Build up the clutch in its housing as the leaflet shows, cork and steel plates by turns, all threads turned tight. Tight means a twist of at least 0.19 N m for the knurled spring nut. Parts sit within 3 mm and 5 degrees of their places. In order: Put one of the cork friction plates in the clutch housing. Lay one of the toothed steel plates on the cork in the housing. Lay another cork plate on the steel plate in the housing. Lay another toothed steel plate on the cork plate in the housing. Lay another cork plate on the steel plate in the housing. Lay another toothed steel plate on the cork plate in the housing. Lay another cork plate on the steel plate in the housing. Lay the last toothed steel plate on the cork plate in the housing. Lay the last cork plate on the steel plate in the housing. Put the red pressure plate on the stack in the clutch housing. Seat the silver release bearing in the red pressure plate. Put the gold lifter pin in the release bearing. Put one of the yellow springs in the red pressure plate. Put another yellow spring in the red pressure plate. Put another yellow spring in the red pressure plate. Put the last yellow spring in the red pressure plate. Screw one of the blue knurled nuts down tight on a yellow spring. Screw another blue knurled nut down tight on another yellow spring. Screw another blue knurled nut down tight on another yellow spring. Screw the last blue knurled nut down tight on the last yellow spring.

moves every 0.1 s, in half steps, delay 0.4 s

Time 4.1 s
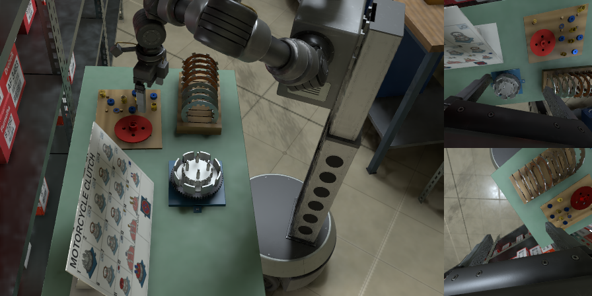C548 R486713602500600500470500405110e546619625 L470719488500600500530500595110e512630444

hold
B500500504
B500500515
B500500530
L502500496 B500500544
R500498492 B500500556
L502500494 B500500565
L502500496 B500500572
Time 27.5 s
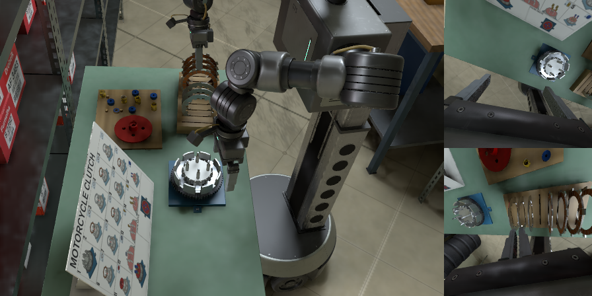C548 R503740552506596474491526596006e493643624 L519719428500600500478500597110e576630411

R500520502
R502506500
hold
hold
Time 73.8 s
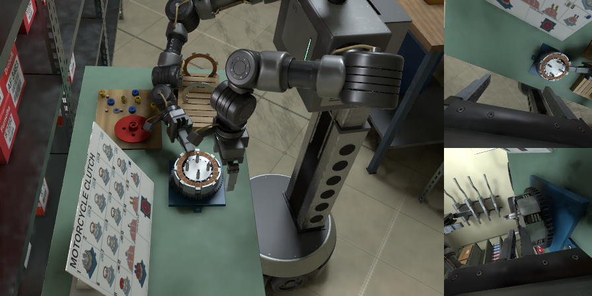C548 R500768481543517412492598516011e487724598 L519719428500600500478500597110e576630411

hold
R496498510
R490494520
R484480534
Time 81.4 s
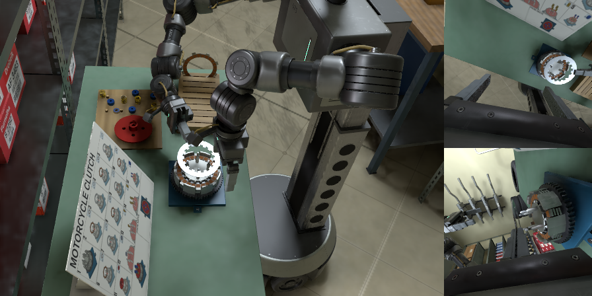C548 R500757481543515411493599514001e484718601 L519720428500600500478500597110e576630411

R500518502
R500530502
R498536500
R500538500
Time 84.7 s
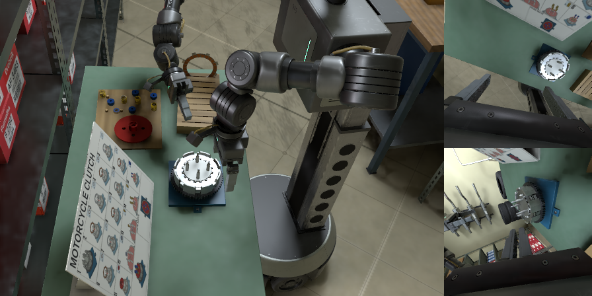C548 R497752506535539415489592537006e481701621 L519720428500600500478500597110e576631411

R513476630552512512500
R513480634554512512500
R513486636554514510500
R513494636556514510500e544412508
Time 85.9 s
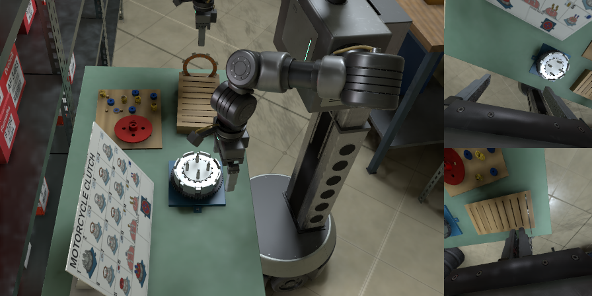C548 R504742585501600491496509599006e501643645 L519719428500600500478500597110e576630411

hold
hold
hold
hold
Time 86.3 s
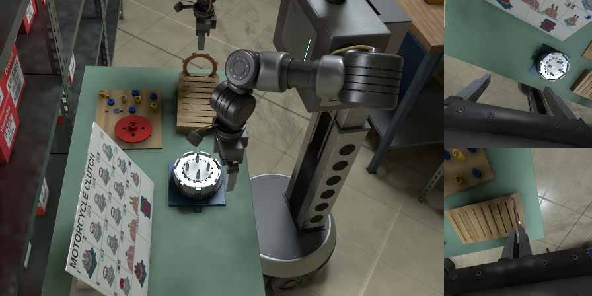C548 R504750588501600497498503600006e497647642 L518720428500600500478500597110e576630411

R500500500
hold
hold
R500504500500500500511
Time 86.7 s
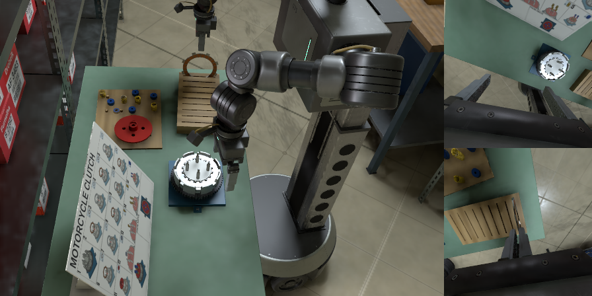C548 R504751588500600497497503600006e496647641 L519719428500600500478500597110e576630411

R500512500
R500524500
R500534500e482536496
R502532500e482540500
R502522500e486534504
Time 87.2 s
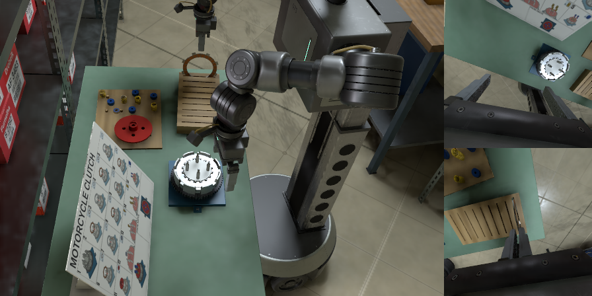C548 R504751588500600497497503600006e496648641 L519720428500600500478500597110e576630411

R500510500
hold
R500500500500500502500
hold
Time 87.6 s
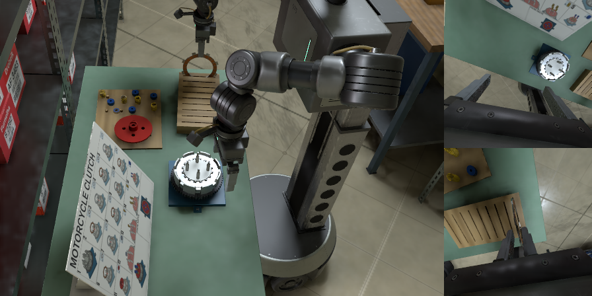C548 R504757588501600497497503600017e493654640 L519720428500600500478500597110e576631411

hold
R500500500500500500483
hold
hold
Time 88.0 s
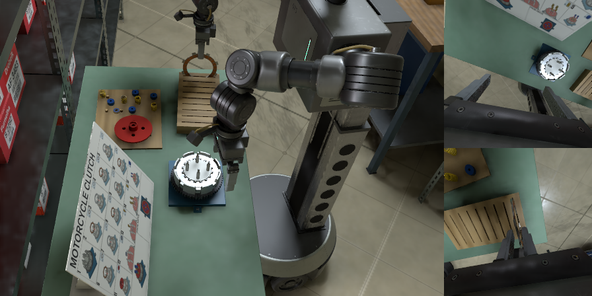C548 R504758588500600497497503600017e492656640 L519720428500600500478500597110e576630411

hold
hold
hold
hold
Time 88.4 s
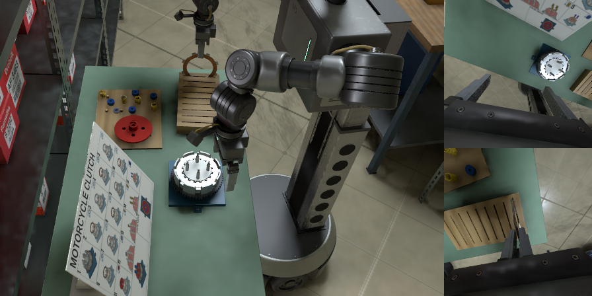C548 R504758588500600497497503600002e492656640 L519720428500600500478500597110e576630411

hold
R500488500
R500472502
R498440502500500498500
R496410502500500494500
R494384504500500492500
R492376500498500490500e566426534
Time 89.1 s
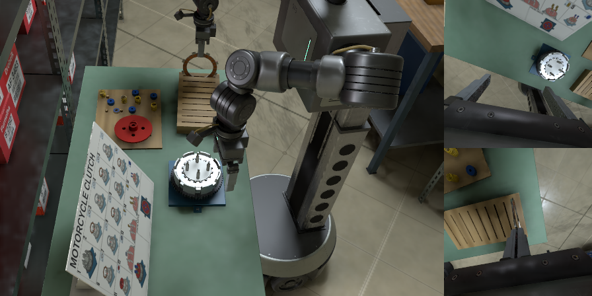C548 R504757588500600497497503600002e492656641 L519720428500600500478500597110e576630411

R492396480492498490500
R492424452482494490500
R492470412466492490500
R491508378452490488500e464550498
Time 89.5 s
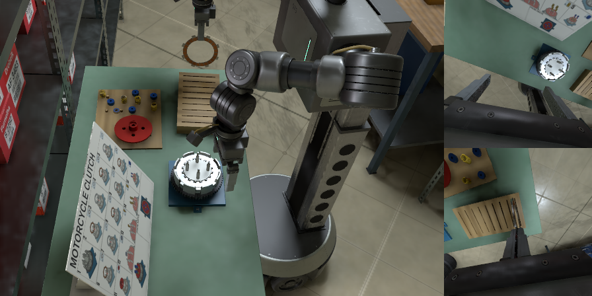C548 R503737589504600497497503600002e500644647 L519720428500600500478500597110e576630411

R493528360444488488500e448572490
R493528356442488490500e444582484
R495526358442488490500e444590478
R497526358442490490500
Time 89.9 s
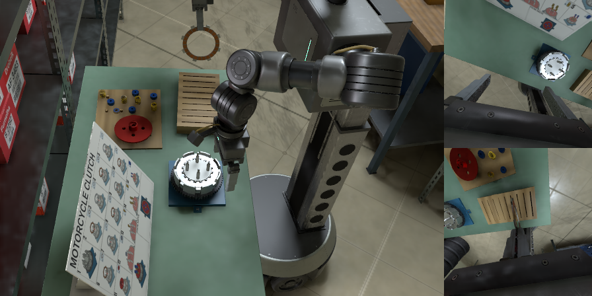C548 R502725576511597480494520598002e506639650 L519719428500600500478500597110e576630411

R497528362444490490500
R495532362446490490500
R493538366450490490500e454618436
R495544370452492492500e464620426
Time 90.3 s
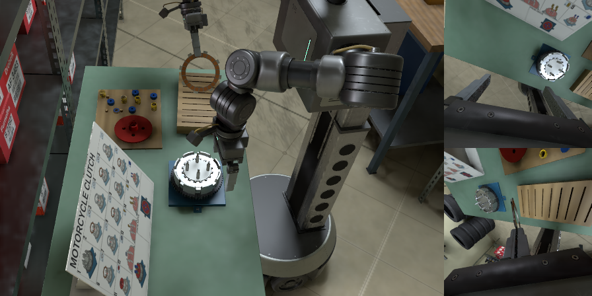C548 R501730547523581446489557582002e495654646 L519720428500600500478500597110e576630411

R497548372454494492500e474622420
R497550372456494492500
R495550376458492492500
R495550380458492492500
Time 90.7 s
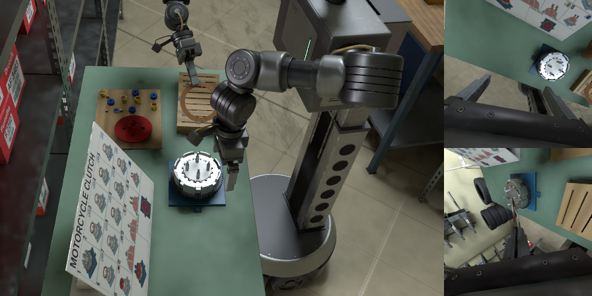C548 R500737519533556424488583555002e484677635 L518719428500600500478500597110e576630411

R498554404466494494500
R500554432476498496500
R502544464486500498500
R504532488
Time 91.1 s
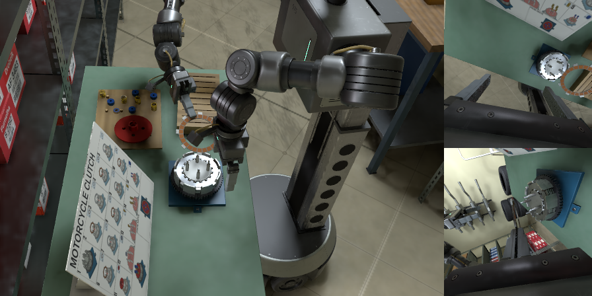C548 R500746493541528413491596527002e481701617 L519719428500600500478500597110e577631411

R502518500
hold
hold
hold
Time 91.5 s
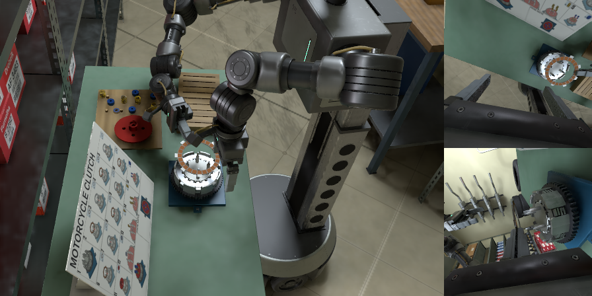C548 R499756481544513411494599512002e485720602 L519720428500600500478500597110e576631411

hold
hold
R500508502
R500518502
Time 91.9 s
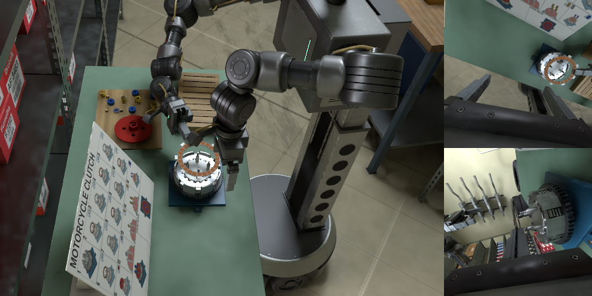C548 R500758481544514411494599512002e485722602 L519720428500600500478500597110e576631411

R500530500
R500534500
R500534500
R500530500
R500522500
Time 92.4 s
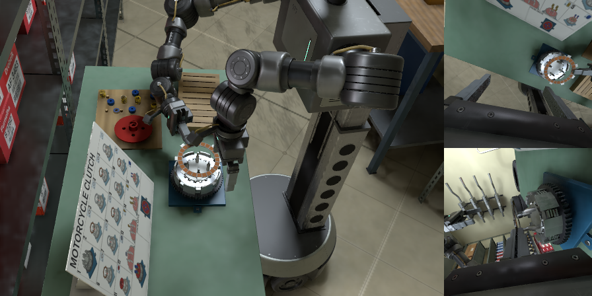C548 R500759481544514411494599512002e486723601 L519720428500600500478500597110e576631411

R500514500
R500508500
hold
hold
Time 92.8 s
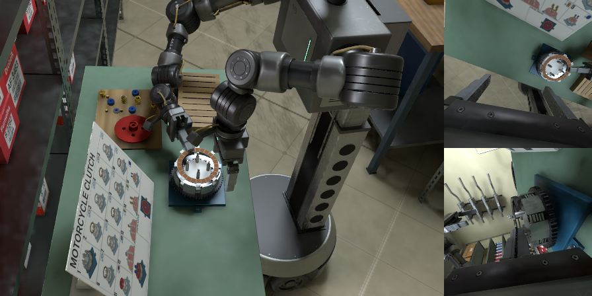C548 R500766481544514411494599512002e487727600 L519720428500600500478500597110e577631411

hold
R500498502500500500510
R500498502500500500506
hold
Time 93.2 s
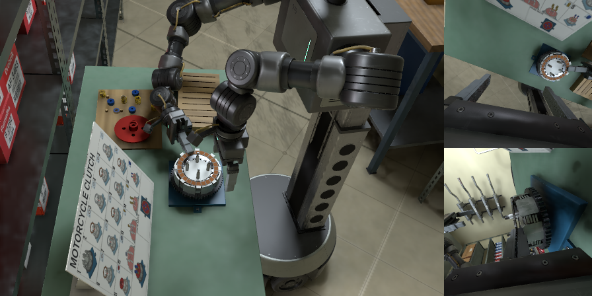C548 R500768481544514411494599512002e488728599 L519720428500600500478500597110e576631411

hold
hold
hold
hold
hold
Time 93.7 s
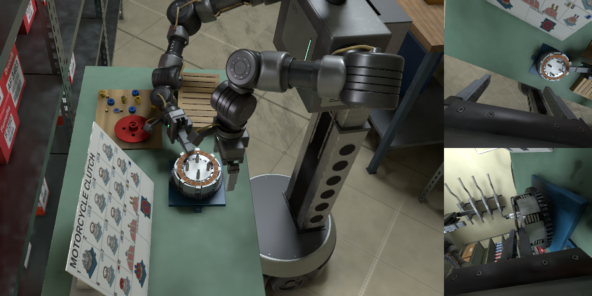C548 R500768481544514411494599512006e488728600 L519719428500600500478500597110e576631411

R494500510
R488494522
R482478534e488472530
R480456540e484460540
R484422536
R488392526
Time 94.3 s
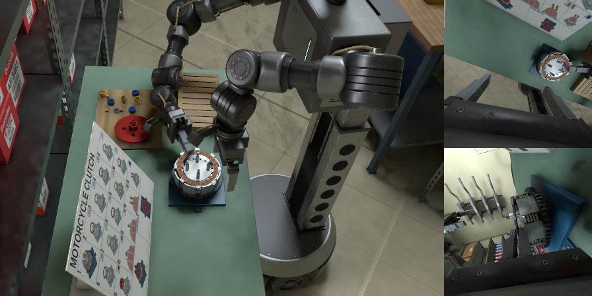C548 R499768482544513411494599512006e488728600 L519720428500600500478500597110e577631411

R490370522
R492364520
R492364522e486414536
R492370522
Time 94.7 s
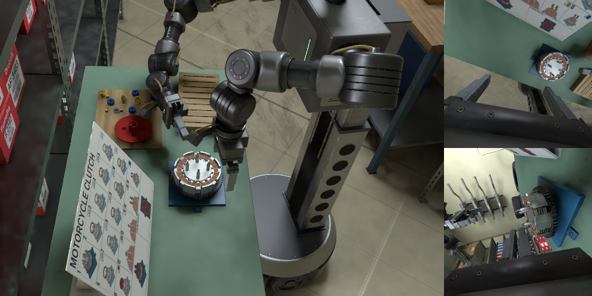C548 R495756490543514411494599512006e485721608 L518720428500600500478500597110e576631411

R492394518
R496428510
R498464504
hold
